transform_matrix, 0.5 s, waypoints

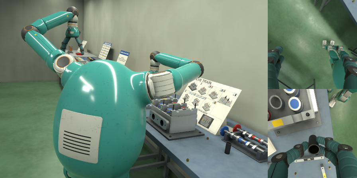R 484 -73 1031, 0 2 -100, -56 83 1, 15, tips 0 -16 145, 12 16 146, -12 16 146. L 337 429 1256, 0 0 -100, 0 -100 0, 126, tips 0 75 145, 12 -74 147, -12 -74 147. Base. Camera -881 -451 1400, 91 33 -24, 36 -93 7
right matrix: -0.829 -0.559 0.005 0.484 -0.559 0.829 0.017 -0.073 -0.013 0.011 -1.000 1.031; gripper: 0.015; thumb: 0.000 -0.016 0.145; index: 0.012 0.016 0.146; middle: -0.012 0.016 0.146
left matrix: 1.000 0.001 0.003 0.337 0.001 -1.000 -0.003 0.429 0.003 0.003 -1.000 1.256; gripper: 0.126; thumb: 0.000 0.075 0.145; index: 0.012 -0.074 0.147; middle: -0.012 -0.074 0.147
base: 0.000 0.000 0.000

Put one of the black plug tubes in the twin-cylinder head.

right matrix: -0.730 -0.683 -0.001 0.460 -0.683 0.730 0.035 -0.170 -0.023 0.027 -0.999 1.074; gripper: 0.000; thumb: 0.000 -0.011 0.143; index: 0.012 0.012 0.145; middle: -0.012 0.011 0.145
left matrix: 1.000 0.001 0.003 0.337 0.001 -1.000 -0.002 0.429 0.003 0.002 -1.000 1.256
